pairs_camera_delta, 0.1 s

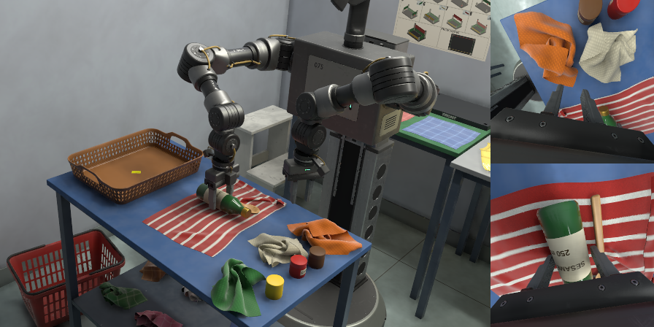R -77 118 1744, -7 89 46, 64 -32 70, 68. L 160 100 1605, -7 88 46, -96 8 -28, 34. Base. Camera 947, 7 -88 -47

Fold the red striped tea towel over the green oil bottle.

R: position x=+0 y=-6 z=-2 rotation rx=+0.0 ry=+0.0 rz=+0.0 | L: position x=-1 y=+0 z=+4 rotation rx=+0.1 ry=-1.1 rz=-0.6 | base forward=+0 left=+0 turn_left=+0.0
